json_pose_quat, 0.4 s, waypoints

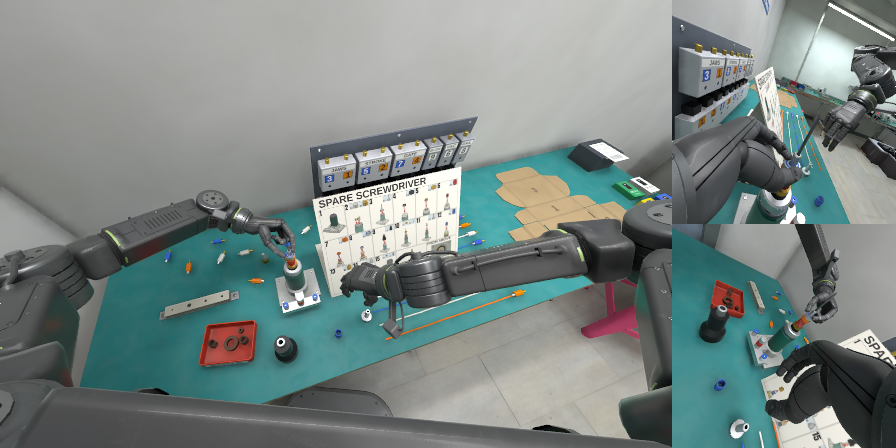R 343 -27 165, 0 0 -100, 50 87 0, 31, tips 13 18 105, 20 61 105, 5 61 105, -8 34 56, -18 33 50. L 432 145 193, -67 -58 -46, -65 76 -1, 5, tips 17 -26 104, 15 -51 105, 5 -37 60, -8 -34 53, -18 -33 48. Base. Head 4 52. Camera 129 6 701, 61 5 -79, 8 -100 0
{"right": {"position": [0.343, -0.027, 0.165], "rotation": [0.000, 0.258, 0.966, -0.001], "gripper": 0.031, "thumb": [0.013, 0.018, 0.105], "index": [0.020, 0.061, 0.105], "middle": [0.005, 0.061, 0.105], "ring": [-0.008, 0.034, 0.056], "little": [-0.018, 0.033, 0.050]}, "left": {"position": [0.432, 0.145, 0.193], "rotation": [0.485, 0.295, -0.803, 0.184], "gripper": 0.005, "thumb": [0.017, -0.026, 0.104], "index": [0.015, -0.051, 0.105], "middle": [0.005, -0.037, 0.060], "ring": [-0.008, -0.034, 0.053], "little": [-0.018, -0.033, 0.048]}, "base": [0.000, 0.000, 0.000], "head": [0.076, 0.908]}

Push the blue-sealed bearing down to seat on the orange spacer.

{"right": {"position": [0.343, -0.027, 0.166]}, "left": {"position": [0.431, 0.146, 0.200], "rotation": [0.485, 0.296, -0.803, 0.181], "gripper": 0.011, "thumb": [0.014, -0.022, 0.105], "index": [0.013, -0.055, 0.106], "middle": [0.005, -0.037, 0.062], "ring": [-0.008, -0.034, 0.055], "little": [-0.018, -0.033, 0.049]}}
